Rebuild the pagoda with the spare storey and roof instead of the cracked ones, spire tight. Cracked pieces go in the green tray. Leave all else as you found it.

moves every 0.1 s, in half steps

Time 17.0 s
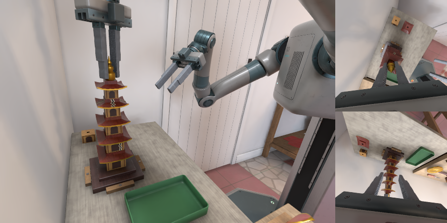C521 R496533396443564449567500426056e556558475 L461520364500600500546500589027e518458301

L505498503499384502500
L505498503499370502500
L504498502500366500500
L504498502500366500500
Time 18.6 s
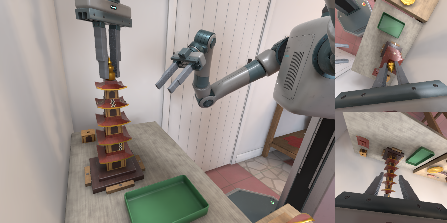C521 R496533396443564449567500426056e556559475 L461520364500600500460500408027e524441308

L504496502499366502500
L504496502499366502500e502482519
L504496502500368500500e499494511
L504496502500368500500e495502506
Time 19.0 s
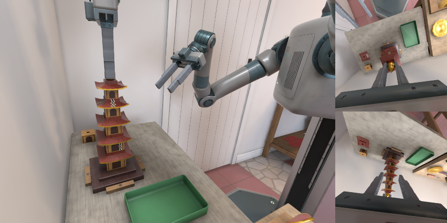C521 R496533396443564449567500426056e556558475 L461520364500600500539500408027e526437310

L504496502500366500500e496504505
L504496502499366502500e496506505
L504496502499366502500e496506505
L504496502500366500500e496504505
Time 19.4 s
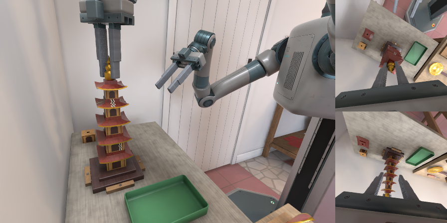C521 R496533396443564449567500426056e556559475 L461520364500600499594500466027e526437311

L504496502502366501500e496502505
L504496502502366501500e496502505
R504498502 L504496502500394500500e496506505
L504496502499438502500
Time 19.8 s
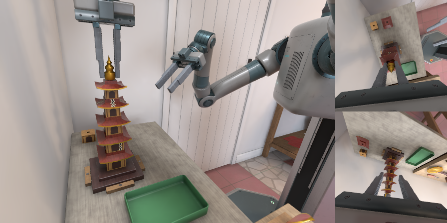C521 R496533396443564449567500426056e556559475 L461520364500600500593500537027e526436311

hold
hold
hold
L504496502500508500512
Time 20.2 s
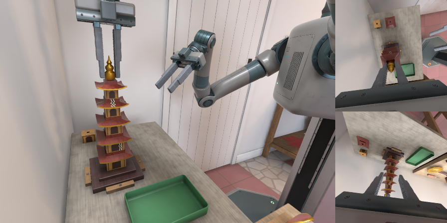C521 R497533396443564449567500426056e556559475 L461520364500600500591500542027e526436311

L504496502500546500500
L504496502500588500500
L504498502500620500500
L502500501500630500500
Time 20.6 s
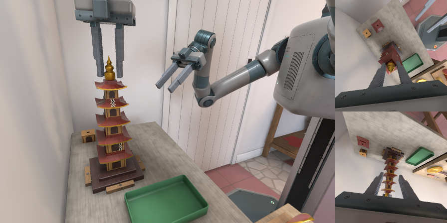C521 R497533396443564449567500426056e556559475 L461520364500600500600500491039e525439309

L502498501500634500500e483538485
L504498502500634500500
L504498502500634500500
L504498502500632500500
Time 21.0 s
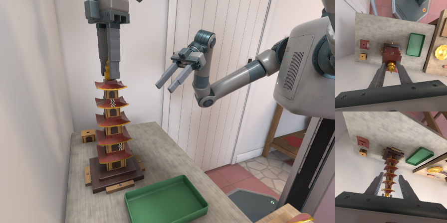C521 R497533396443564449567500426056e556559475 L461520364500600500561500421039e523445305

L502498501498632499500e486532493
L504498502498634499500
L502498501500634500500
L504498502500634500500
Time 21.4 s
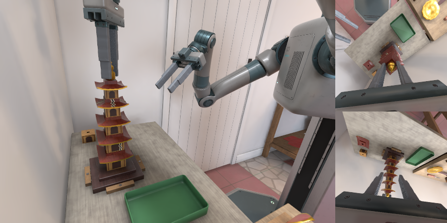C521 R497533396443564449567500426056e556558475 L461520364500600500484500401039e521449304

L502498501500634500500e489530495
L504498502500634500500
L502498501500634500500
L504496502500634500500
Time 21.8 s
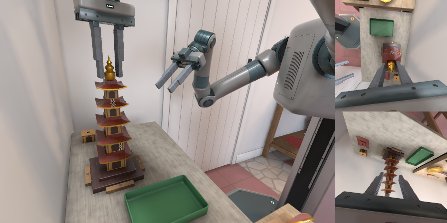C521 R497533396443564449567500426056e556559475 L461520364500600500417500445039e520453302

L504498502499634502500e489524499
L504496502499634502500
L504498502500634500500
L502498501498632499500e490524502
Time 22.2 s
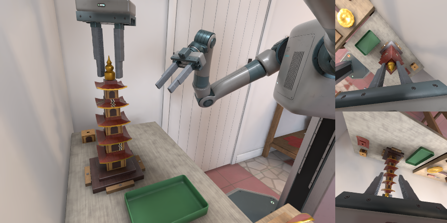C521 R497533396443564449567500426056e556558475 L461520364500600500403500523039e519457301

L502498501500630500500e494512504
L502498501500630500500
L502496501500630500500
L504496502500632500500
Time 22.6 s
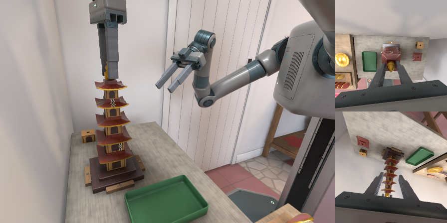C521 R497533396443564449567500426056e556559475 L461520364500600500449500586039e518458301

L504498502500630500500e497498505
L504498502500630500500
L504498502499630502500
L504498502499628502500
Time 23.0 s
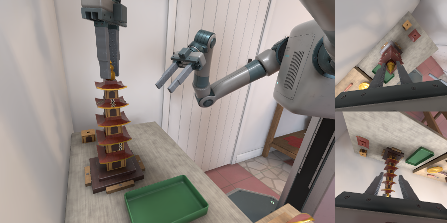C521 R497533396443564449567500426056e556558475 L461520364500600500526500597039e518458301

L502498501500596500500
L502496501500550500461
L504498502500484500500e502482510
L504498502500426500500
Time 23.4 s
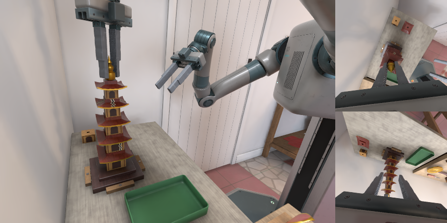C521 R496533396443564449567500426056e556558475 L461520364500600500546500589026e518458301

L504498502500388500500e504480511
L504498502500372500500
L504498502500368500500
L504498502500366500500e502486510
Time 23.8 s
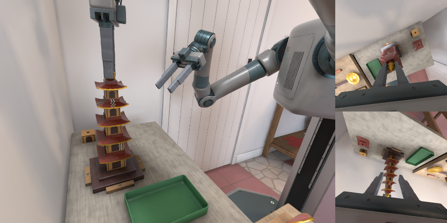C521 R497533396443564449567500426056e556559475 L461520364500600500472500596026e520454302

L504498502500366500500
L504496502500366500500
L504496502499366502500
L504496502499366502500e503482512
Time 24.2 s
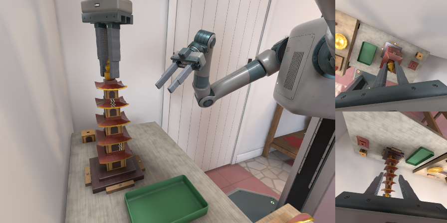C521 R497533396443564449567500426056e556559475 L461520364500600500411500545026e521450303

L504496502499366502500
L504496502500366500500
L504496502502366501500
L504496502502366501500
